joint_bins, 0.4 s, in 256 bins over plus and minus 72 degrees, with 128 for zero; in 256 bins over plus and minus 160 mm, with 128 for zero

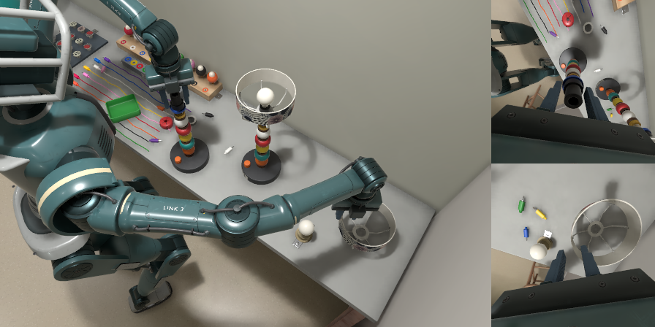R joints 93 43 -98 37 -84 88 -63, 588 -475 128, 0 0 -100, 84 -54 0, 30. L joints 150 4 -124 104 -30 64 139, 340 -15 277, 0 0 -100, 96 -28 0, 44. Torso joints 321. Base. Camera 159 -678 1026, 27 45 -85, 85 -52 -1

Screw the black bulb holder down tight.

128 128 128 128 128 128 128 69 128 128 128 128 128 128 129 52 128 128 128 128
